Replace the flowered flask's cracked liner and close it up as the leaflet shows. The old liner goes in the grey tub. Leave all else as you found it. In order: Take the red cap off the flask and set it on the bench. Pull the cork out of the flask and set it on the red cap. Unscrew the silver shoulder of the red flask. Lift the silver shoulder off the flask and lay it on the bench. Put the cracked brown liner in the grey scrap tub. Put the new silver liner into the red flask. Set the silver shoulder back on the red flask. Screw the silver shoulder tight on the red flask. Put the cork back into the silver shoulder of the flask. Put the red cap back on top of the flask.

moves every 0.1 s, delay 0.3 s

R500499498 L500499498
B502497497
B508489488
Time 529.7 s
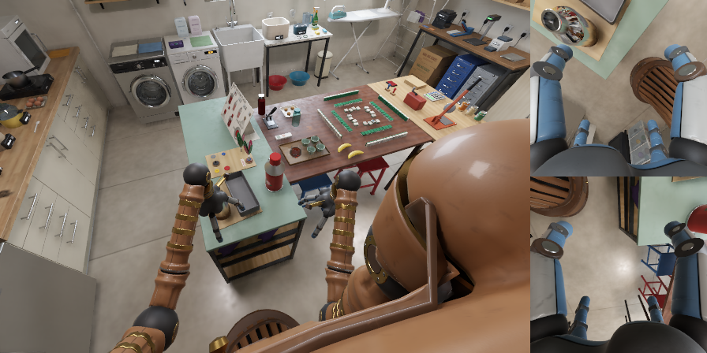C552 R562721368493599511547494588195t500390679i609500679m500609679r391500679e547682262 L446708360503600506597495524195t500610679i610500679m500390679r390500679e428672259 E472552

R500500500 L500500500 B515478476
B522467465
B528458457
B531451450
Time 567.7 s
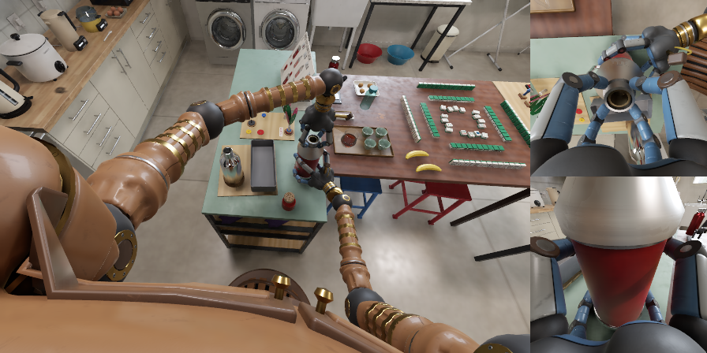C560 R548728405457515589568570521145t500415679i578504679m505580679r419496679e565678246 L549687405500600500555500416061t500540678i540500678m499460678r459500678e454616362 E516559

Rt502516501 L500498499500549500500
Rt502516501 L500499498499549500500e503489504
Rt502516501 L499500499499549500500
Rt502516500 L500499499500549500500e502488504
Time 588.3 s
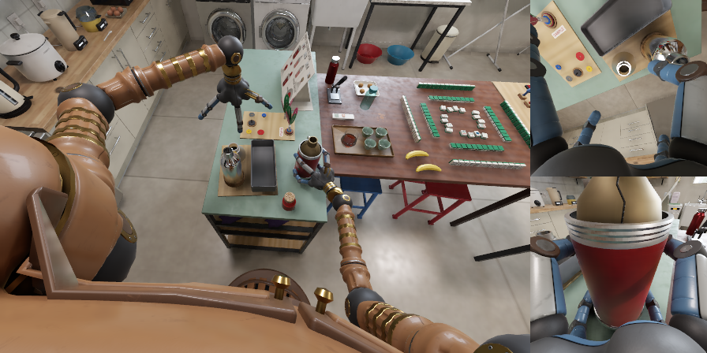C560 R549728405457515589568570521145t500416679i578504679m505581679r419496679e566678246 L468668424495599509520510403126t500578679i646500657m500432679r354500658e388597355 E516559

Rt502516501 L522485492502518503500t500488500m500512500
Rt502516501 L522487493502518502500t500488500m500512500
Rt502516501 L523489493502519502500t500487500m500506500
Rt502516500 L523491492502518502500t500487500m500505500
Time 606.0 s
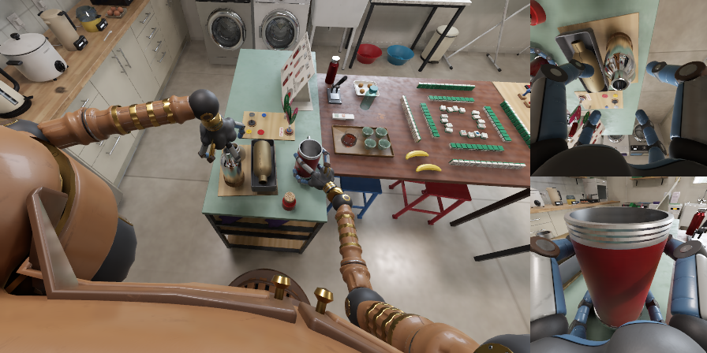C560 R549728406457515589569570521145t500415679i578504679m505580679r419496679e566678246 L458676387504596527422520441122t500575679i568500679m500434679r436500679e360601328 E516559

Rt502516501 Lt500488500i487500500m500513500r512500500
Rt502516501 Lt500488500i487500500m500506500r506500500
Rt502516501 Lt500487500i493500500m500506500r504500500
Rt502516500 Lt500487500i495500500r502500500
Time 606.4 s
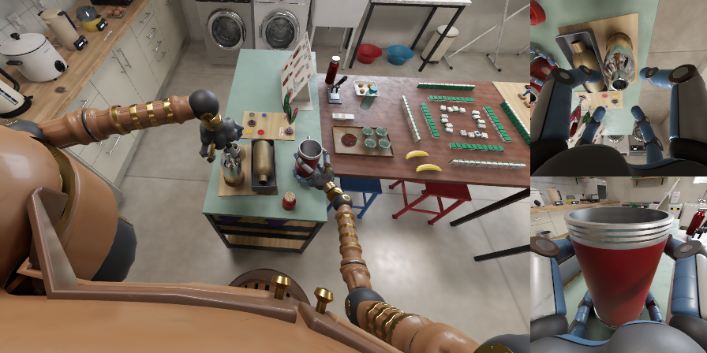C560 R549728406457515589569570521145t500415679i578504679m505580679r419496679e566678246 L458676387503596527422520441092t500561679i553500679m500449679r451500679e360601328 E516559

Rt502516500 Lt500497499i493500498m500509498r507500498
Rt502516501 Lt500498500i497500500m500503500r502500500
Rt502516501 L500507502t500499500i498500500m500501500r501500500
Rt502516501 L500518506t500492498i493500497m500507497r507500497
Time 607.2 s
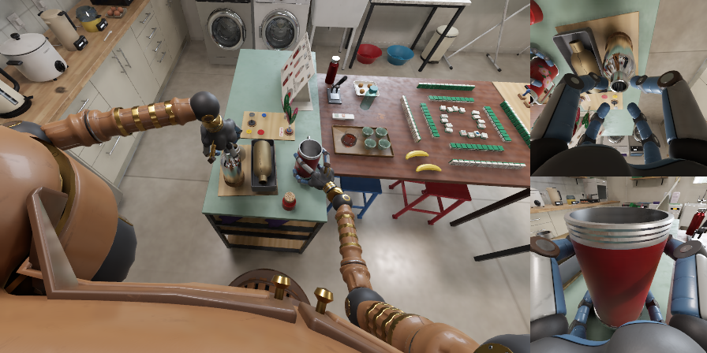C560 R549728406457515589569570521145t500415679i578504679m505580679r419496679e566678247 L458680389503596527422520441058t500541678i537500678m500463678r463500678e360604328 E516559

Rt502516501 L501510499t500495501i495500501m500504501r504500501
Rt502516501 Lt500489500i488500500m500512500r511500500
Rt502516501 Lt500488500i494500500r511500500
Rt502516501 L500499499t500495500m500506500r505500500
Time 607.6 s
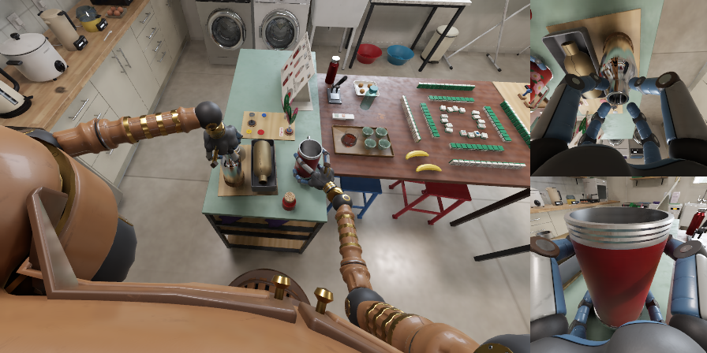C560 R549728405457515589569570521145t500416679i578504679m505580679r419496679e566678246 L457690391503596527422520441056t500538679i537500679m500463679r463500678e362609327 E516559

Rt502516501 Lt500498499i494500498m500504498r504500498
Rt502516501 Lt500491495i482500492m500516492r515500493
Rt502516500 Lt500485492i474500487m499524487r523500488
Rt502516500 Lt500484492i475500487m500524487r524500487
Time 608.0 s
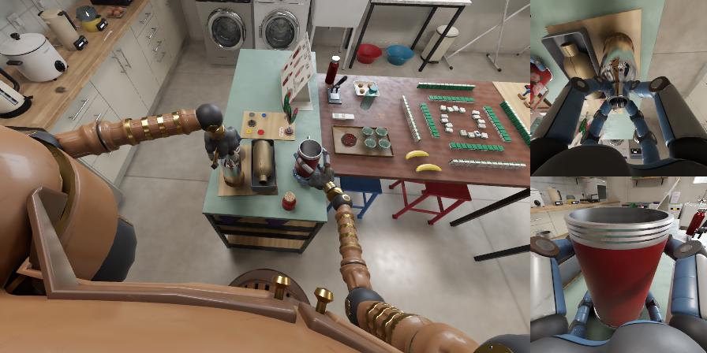C560 R549728406457515589569570521145t500415679i578504679m505580679r419496679e566678246 L457691391503596527422520441038t500529680i531500680m500471680r470500680e362609327 E516559

Rt502516501 Lt500484491i474500485m500525486r525500486
Rt502516501 Lt500483491i473500485r526499486
Rt502516501 Li472500484m499526485r527499485
Rt502516501 Lt500482490i471501483m499528484r528499484
Rt502516501 Li470501483m500528483
Rt502516500 Lt500481490m500529483r529499483
Rt502516500
Rt502516501 Lm499529483
Rt502516501 Li469501482
Rt502516501
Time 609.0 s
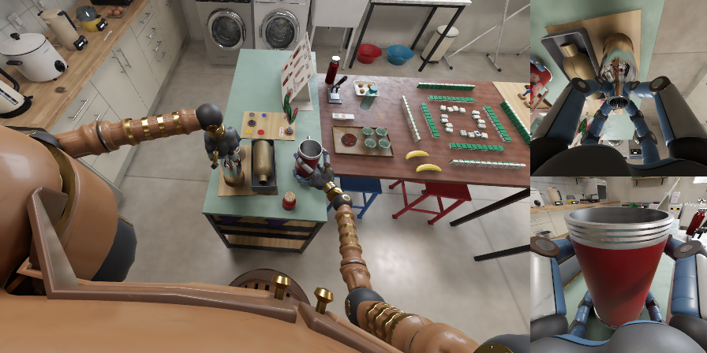C560 R549728406457515589569570521145t500415679i578504679m505580679r419496679e566678246 L457691391503596527422519441034t500527678i528500679m500473678r472500678e362609327 E516559

Rt502516501
Rt502516501
Rt502516501
Rt502516500
Rt502516500
Rt502516501
Rt502516501
Rt502516501
Rt502516501 L501498498
Rt502516501 L501488498e500492504
Rt502516501 L501476499e498485506
Rt502516500 L501467499500501500500
Rt502516500 L502461498500503500500
Rt502516501 L503454499500506500500
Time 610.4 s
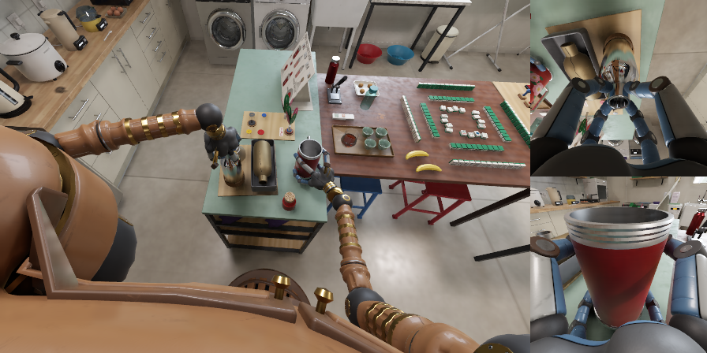C560 R549728405457515589569570521145t500415679i578504679m505580679r419496679e567678246 L457689391503596527422520441034t500527678i528500679m500473678r472500678e362608327 E516559

Rt502516501 L505448500500508501500
Rt502516501 L511445501500510501500e502465516
Rt502516501 L516445501499511500500e504465517
Rt502516501 L523448502499512500500e511468521
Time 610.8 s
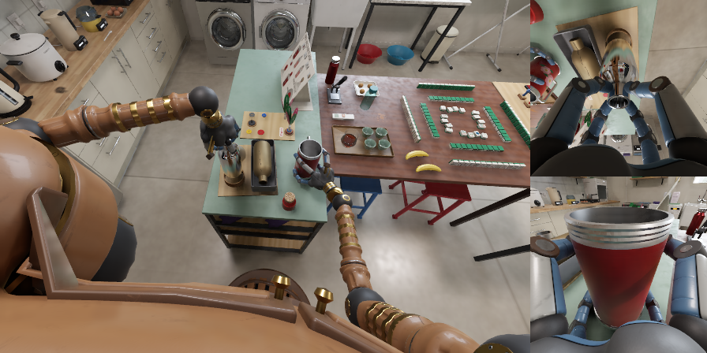C560 R549728405457515589569570521145t500416679i578504679m505580679r419496679e567678246 L458673391505596527419520445034t500527678i528500679m501473678r472500678e360599329 E516559

Rt502516500 L529451503499513500500e518471525
Rt502516500 L536457505500513500500e524475528
Rt502516501 L542464506500512500500e531479531
Rt502516501 L548472506500512500500e538485533
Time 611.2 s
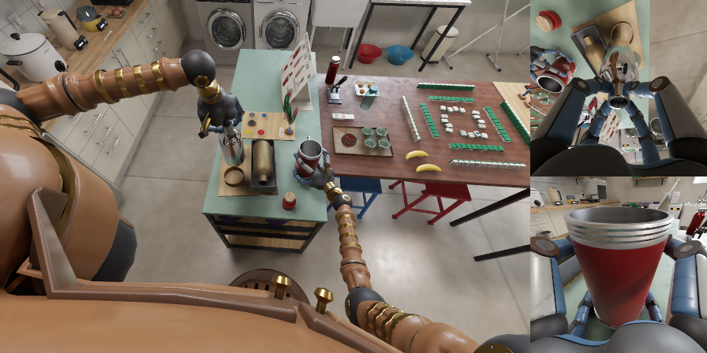C560 R549728406457515589569570521145t500415679i578504679m505580679r419496679e567678246 L464650392508596526411519458034t500527678i528500679m501473678r472500678e362585336 E516559

Rt502516501 L552478506500512500500e540489532
Rt502516501 L553485507500511500500e544490531
Rt502516501 L554491507500510500500e547495529
Rt502516501 L555495507500510500500e547499526
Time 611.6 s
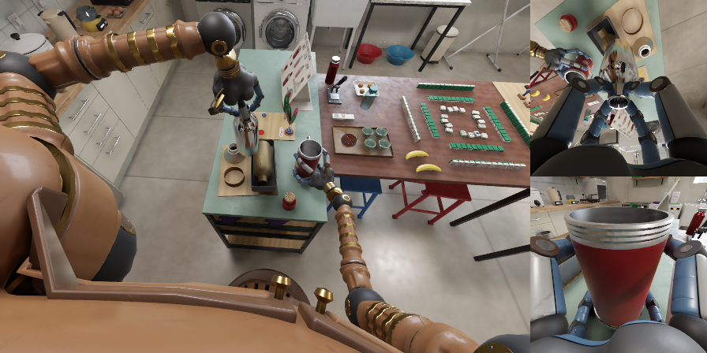C560 R549728405457515589569570521145t500415679i578504679m505580679r419496679e567678246 L482635395512597523405518476034t500527678i528500679m501473678r472500678e374575349 E516559

Rt502516500 L555497506500510499500e549500523
Rt502516500 L555500506500509499500t500481489m498528483e548501520
Rt502516501 L555502506501509500500e550501518
Rt502516501 L555504507501510500500e550504515
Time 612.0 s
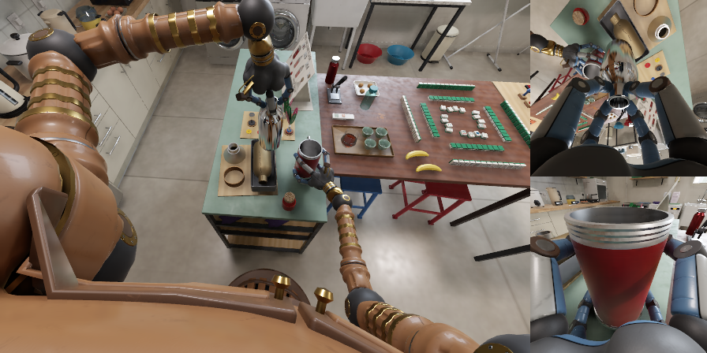C560 R549728405458515589569570521145t500415679i578504679m505580679r419496679e566678246 L505631398515597519402517491034t500527678i528500679m501474678r472500678e394572362 E516559

Rt502516501 L555506507501510499500e549503512
Rt502516501 L551513507501511499500
Rt502516501 L545519506501511500500
Rt502516500 L529522503500508499500
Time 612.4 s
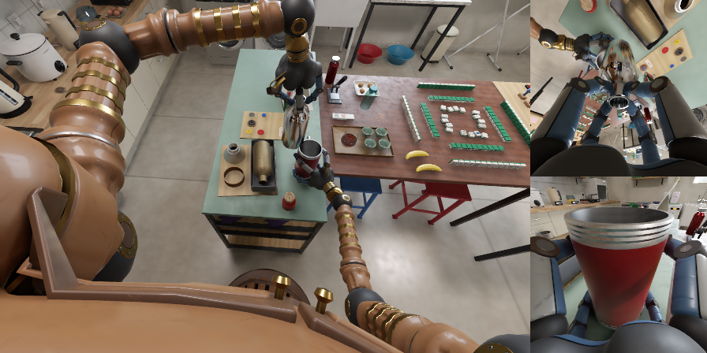C560 R549728405458515589569570521145t500415679i578504679m505580679r419496679e566678246 L529632401517597516402516506034t500527678i528500679m500474678r472500678e415572370 E516559

Rt502516500 L512522500501504499500
Rt502517501 L500514500
Rt502516501
Rt502516501 L498499499
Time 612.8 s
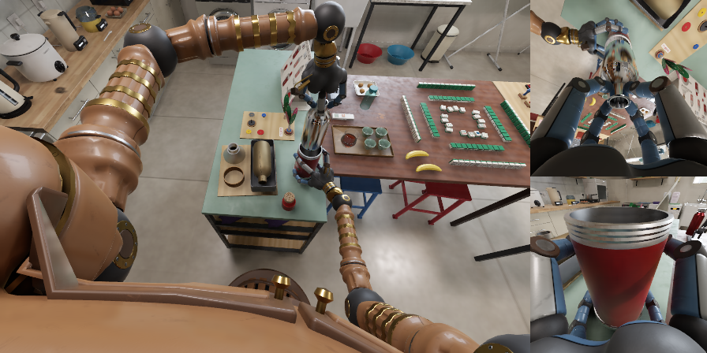C560 R548728405457515589568570521145t500415679i578504679m505580679r419496679e565678246 L548640404519597513404517520034t500528678i528500679m500474678r472500678e432576373 E516559

Rt502516501 L500499498500500500500m497528484
Rt502516501
Rt502516500 L499500499e500499500
Rt502517500 L498502499e501501500
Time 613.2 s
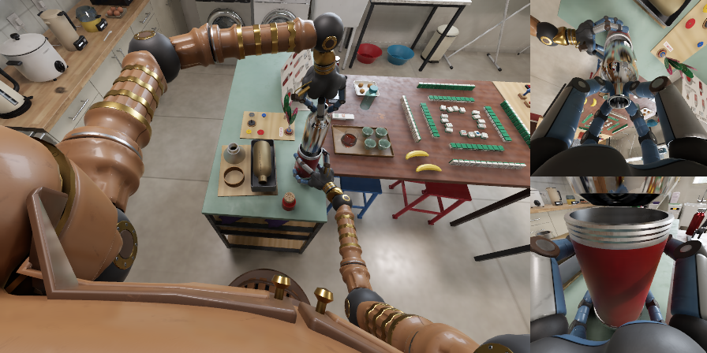C560 R549728405458515589569570521145t500415679i578504679m505580679r419496679e566678246 L549644404520597514404517522034t500528678i528500679m500474678r472500678e433579372 E516559

Rt502516501 L499504498e502502500
Rt502516501 L500505498
Rt502516501 L500504499
Rt502516500 L500503499
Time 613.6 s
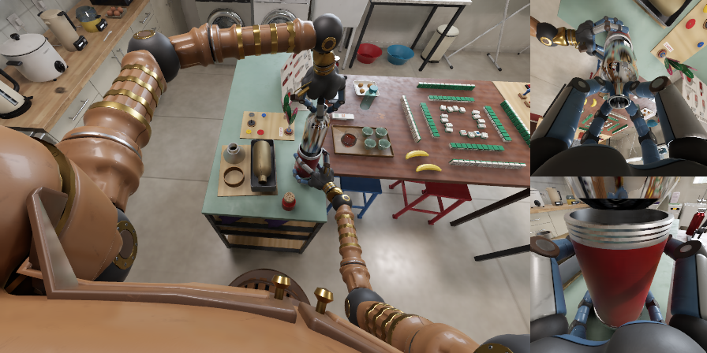C560 R548728405457515589569570521145t500416679i578504679m505580679r419496679e566678246 L548645404520597513404517522034t500528678i528500679m500474678r472501678e432579372 E516559

Rt502516500 L500503499
Rt502516501 L500504498
Rt502516501 L500504498
Rt502516501 L499504498
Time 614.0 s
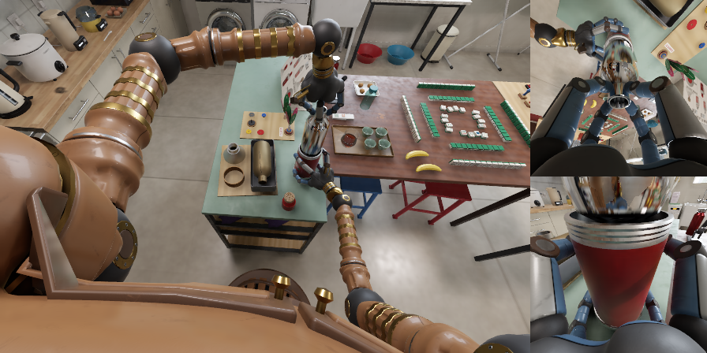C560 R548728405457515589569570521145t500415679i578504679m505580679r419496679e566678246 L549647404520597513404517522034t500528678i528500679m500474678r472501678e433580372 E516559

Rt502516501 L499504499500494500500
Rt502516501 L500504498500486500500
Rt502516501 L501503497500482500500e507502500
Rt502516500 L501501498500482500500
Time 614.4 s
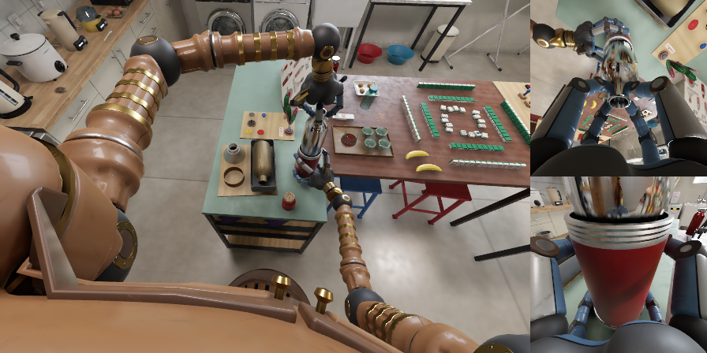C560 R548728405457515589569570521145t500415679i578504679m505580679r419496679e566678246 L548650404520597513404517522034t500528678i528500679m500474678r472501678e433581372 E516559

Rt502516500 L501501498500482500500
Rt502516501 L500501498501482500500
Rt502516501 L501501498501482500500e511499501
Rt502516501 L501501499500482500500i469502482m497527485
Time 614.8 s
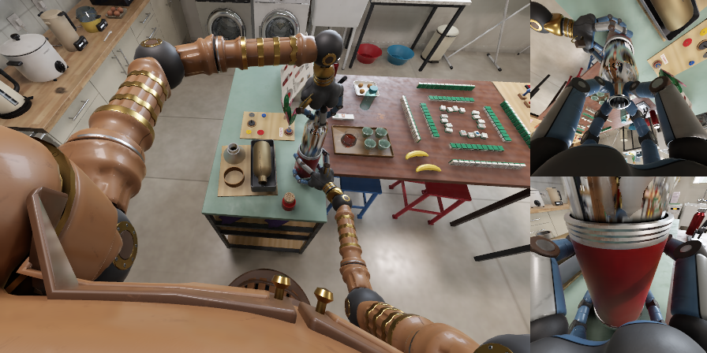C560 R548728405457515589568570521145t500415679i578504679m505580679r419496679e566678246 L549652404517597517402517498034t500528678i528500679m500474678r472501678e434583372 E516559

Rt502516501 L500502499500482500500
Rt502516501 L500502498500482500500
Rt502516501 L500501498500488501500
Rt502516500
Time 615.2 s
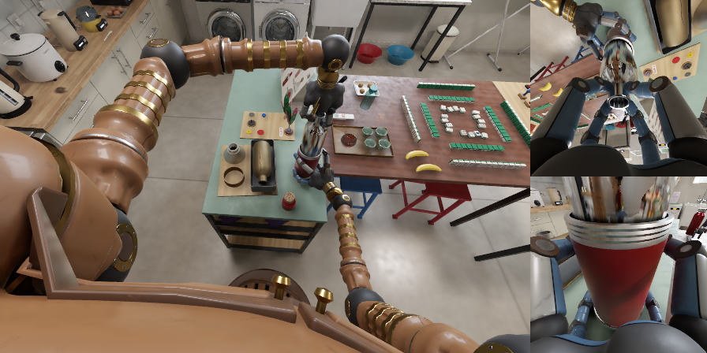C560 R548728405457515589569570521145t500415679i578504679m505580679r419496679e566678246 L549653404511597522406517471034t500528678i528500679m500474678r472501678e438583372 E516559

Rt502516500 L500499499
Rt502516501
Rt502516501
Rt502516501
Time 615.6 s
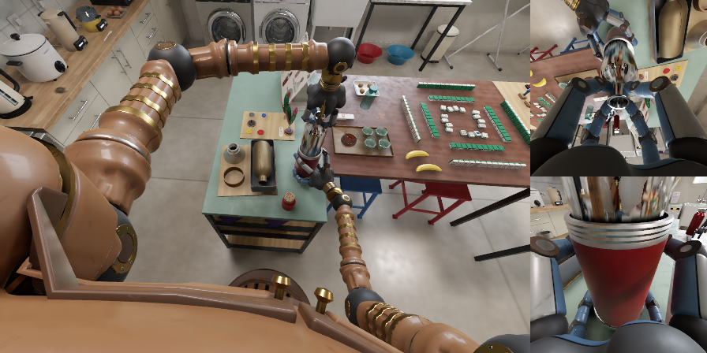C560 R548728405457515589568570521145t500415679i578504679m505580679r419496679e565678246 L549654404507597523412517455034t500528678i528500679m500474678r472501678e441584372 E516559

Rt502516501 L499498498
Rt502516501 L499499498
Rt502516501
Rt502516500
Rt502516500
Rt502516501
